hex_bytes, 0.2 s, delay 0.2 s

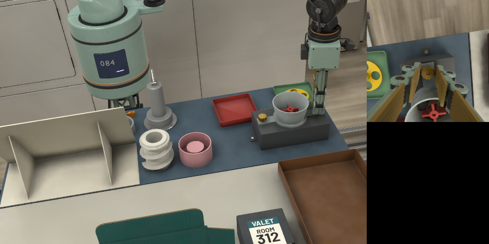R 325 933 1194, 0 100 0, -15 0 -99, 31. Camera 1037, -6 63 78, 99 10 0

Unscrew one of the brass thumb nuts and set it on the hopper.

8008017F77FF7FC8E0E9A
